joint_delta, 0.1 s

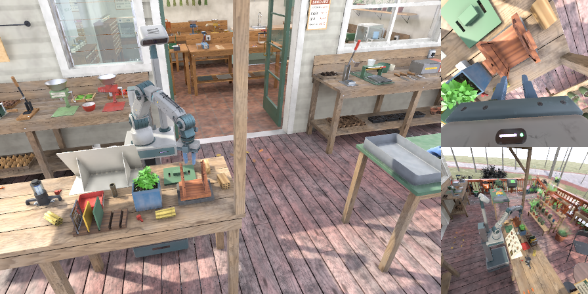R joints -19 39 15 70 -10 72 -119, 601 280 256, -1 0 -100, 46 89 0, 32. Torso joints 592. Base. Camera 1790 224 1034, -85 16 -51, 20 98 -3

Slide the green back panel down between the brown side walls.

R523499468493519503586500 B500500500
